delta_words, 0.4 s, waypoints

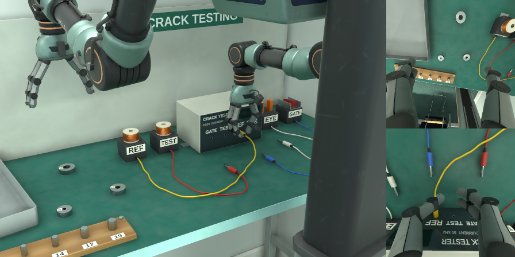R 149 529 1260, 2 100 -4, -83 0 -55, 22, tips 0 -20 145, 12 19 147, -12 19 147. L -319 338 1036, 0 100 0, 79 0 61, 126, tips 0 75 145, 12 -74 147, -12 -74 147. Base. Camera 616, 0 38 92, 100 0 0

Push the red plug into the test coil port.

R left 24 down 19 near 110 tipaway 1 tipleft 1 open 1t500499501i500501500m500500500 L left 1 near 1 B500500500
